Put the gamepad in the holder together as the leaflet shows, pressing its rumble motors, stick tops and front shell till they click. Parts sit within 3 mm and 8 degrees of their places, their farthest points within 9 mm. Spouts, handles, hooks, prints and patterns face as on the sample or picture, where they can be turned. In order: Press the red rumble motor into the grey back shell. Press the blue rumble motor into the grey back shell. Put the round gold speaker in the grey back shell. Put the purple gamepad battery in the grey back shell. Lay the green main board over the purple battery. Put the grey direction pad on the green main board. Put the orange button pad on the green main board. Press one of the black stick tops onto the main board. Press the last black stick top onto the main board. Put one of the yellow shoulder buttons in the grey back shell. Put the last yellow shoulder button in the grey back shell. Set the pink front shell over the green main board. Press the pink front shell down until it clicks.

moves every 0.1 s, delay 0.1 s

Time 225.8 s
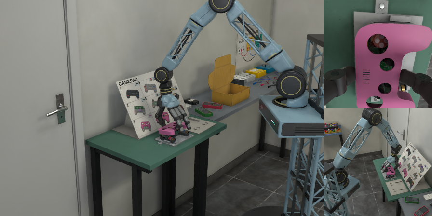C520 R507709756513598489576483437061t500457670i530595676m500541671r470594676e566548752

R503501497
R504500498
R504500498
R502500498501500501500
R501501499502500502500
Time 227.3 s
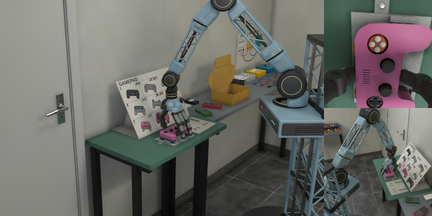C520 R509713755502600498577497436061t500457670i530595676m500541671r470594676e567545746

Rt500504499
R500501500t500502500m500497500
Rt500500501m500500501
R500500500t500499501m500501501
R500496500t500499502m500501502
R500493500t500499503m500501503
R500490500t500498504m500502504
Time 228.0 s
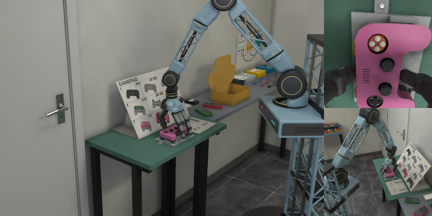C520 R509712755502600498577497436065t500455671i530595676m500543673r470594676e567545746

R500488500t500497505m500502505
R500492500i500513493m500502503r500514493
R500497500t500498502i500520489m500502502r500520489
Ri500522487r500523486
Ri500518488r500516489
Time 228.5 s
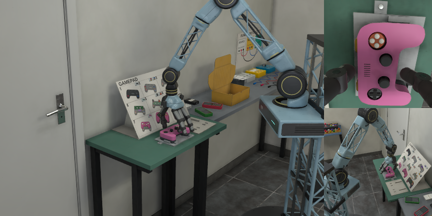C520 R509708755502600498577497436071t500452676i530609669m500546678r470609669e570543745

Ri500511491r500512491
Rt500499499i500508493m500498497r500508493
R501501499501500501500t500503496m500495492
R502501499501500502500t500506491m500492487
R502500498501500502500t500510486m500490485
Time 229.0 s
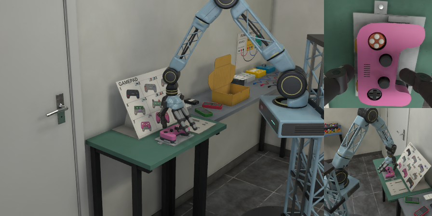C520 R509708755501600499577498436067t500452675i530624657m500542673r470622660e570542745

R502500499501500501500t500511485m500490489r500503497
R501501499501499501500t500511489m500490494
R500502499m500490498
R501503500m500494499
R500504500t500503500m500496500
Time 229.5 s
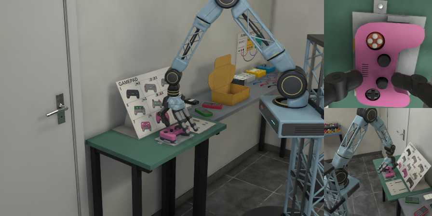C520 R509709754499600500577500437037t500467658i530625657m500527660r470621661e571542743

R500505500t500503501
R500505500t500501502m500499500
R500505501t500502499i500497502m500493497r500502498
R500505501t500502500i500500501m500499500r500504496
R500506500t500502499m500498499r500504496
